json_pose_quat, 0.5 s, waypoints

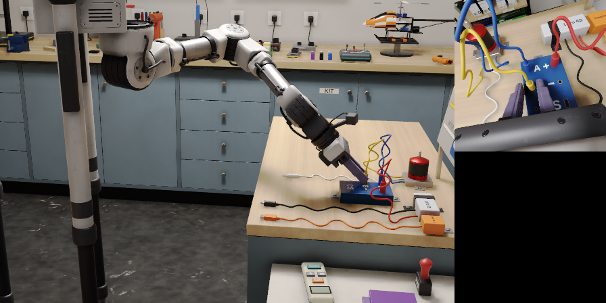R 804 -157 49, 67 -22 -71, -30 -95 0, 23. Camera 235 -1492 582, 16 94 -32, 99 -17 1
{"arm": {"position": [0.804, -0.157, 0.049], "rotation": [0.060, 0.913, -0.141, 0.378], "gripper": 0.023}}

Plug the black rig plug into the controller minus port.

{"arm": {"position": [0.723, -0.150, 0.080], "rotation": [0.008, 0.980, -0.167, 0.112]}}
